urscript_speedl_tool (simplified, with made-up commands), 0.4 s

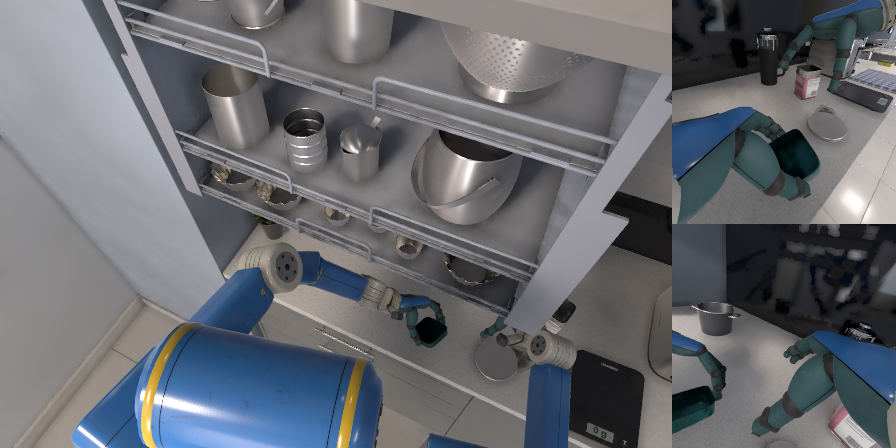R 331 1105 485, -44 86 25, 26 -15 96, 96, tips 15 -10 123, 21 104 125, 4 104 125. L 192 1180 469, 38 75 -54, -75 -10 -66, 75, tips 15 -3 125, 20 -93 126, 4 -94 125. Base. Camera 1264, -4 82 57, 100 4 0

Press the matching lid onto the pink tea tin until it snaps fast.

right: speedl(in_tool([0.025, -0.010, -0.004, -0.13, 0.36, -0.23]), a=5)
right: rq_move(0)
right: set_thumb([0.000, 0.000, 0.000])
right: set_index([0.000, 0.000, 0.000])
right: set_middle([0.000, 0.000, 0.000])
left: speedl(in_tool([0.014, -0.012, -0.035, 0.00, 0.66, -0.28]), a=5)
left: rq_move(95)
left: set_thumb([0.000, 0.000, 0.000])
left: set_index([0.000, 0.000, 0.000])
left: set_middle([0.000, 0.000, 0.000])
set_base([0.000, 0.000, 0.000])
